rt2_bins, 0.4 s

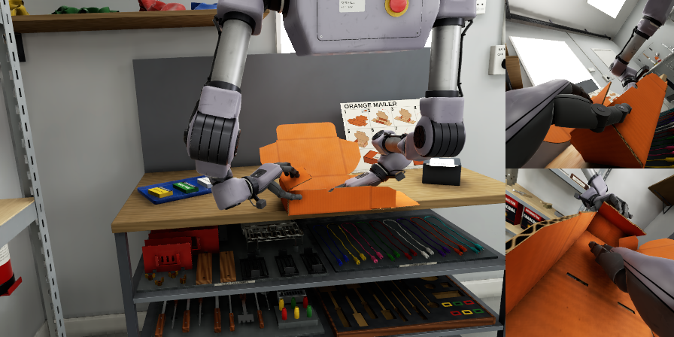R 282 -95 768, -5 23 -97, 7 97 23, 29, tips 56 104 74, 30 143 97, 5 153 102, -20 144 98, -44 122 86. L 269 105 871, 51 -64 -57, -32 47 -82, 46, tips 78 -25 108, 24 -88 125, 5 -84 126, -14 -84 122, -39 -101 104. Base. Camera -893 311 1214, 97 -8 -23, -10 -99 -4

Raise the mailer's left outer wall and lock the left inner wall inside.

0 133 117 188 145 112 131 212 128 128 128 128 128 128 128 133 125 127 131 125 128 128 128 128 128 128 128 128 128 174 128 128 128 128 128 128 128 128 128 128 128 128 128 128 128 128 128 128
